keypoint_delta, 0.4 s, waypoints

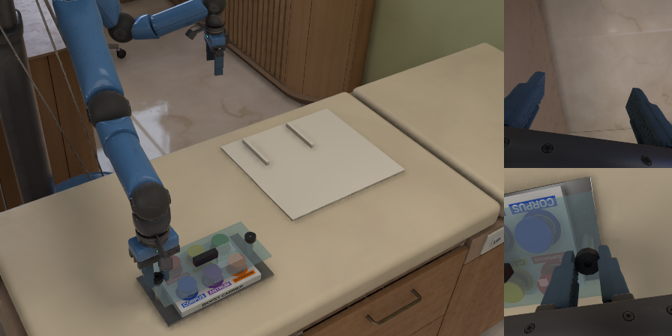R -167 1065 916, 0 100 0, -83 0 -56, 26. L -86 1109 1906, 0 100 0, -30 0 95, 94. Base. Camera 1925, 2 63 77, 100 -4 0

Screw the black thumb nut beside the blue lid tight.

R500501500511500507491500493 L500500500 B500500500
